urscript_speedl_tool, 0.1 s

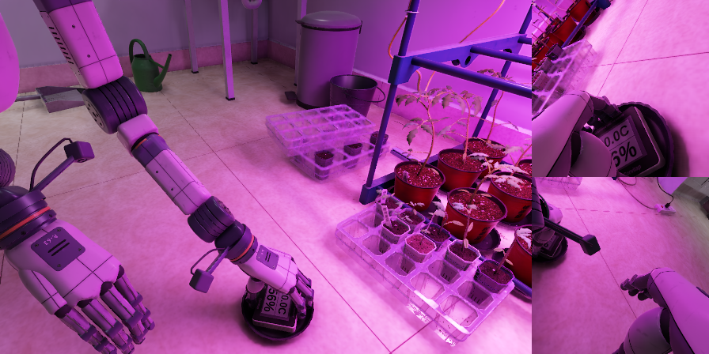R -202 373 227, 0 100 0, 90 0 -45, 96, tips 15 -12 123, 21 106 124, 4 106 125, -13 107 122, -28 104 102. L 26 537 329, 8 100 -2, -97 8 22, 78, tips 15 0 124, 21 -93 126, 4 -94 125, -13 -94 121, -28 -91 109. Camera 558, 0 58 81, 100 -1 0

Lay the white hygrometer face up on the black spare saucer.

speedl(in_tool([0.000, 0.000, 0.000, 0.00, 0.00, 0.00]), a=5) # right
rq_move(0) # right
set_thumb([0.000, 0.000, 0.000]) # right
set_index([0.000, 0.000, 0.000]) # right
set_middle([0.000, 0.000, 0.000]) # right
set_ring([0.000, 0.000, 0.000]) # right
set_little([0.000, 0.000, 0.000]) # right
speedl(in_tool([-0.006, -0.006, -0.072, 0.03, -0.01, 0.00]), a=5) # left
rq_move(24) # left
set_thumb([0.000, 0.024, -0.001]) # left
set_index([0.000, -0.024, 0.000]) # left
set_middle([0.000, -0.017, 0.000]) # left
set_ring([0.000, -0.022, 0.000]) # left
set_little([0.000, -0.028, -0.011]) # left
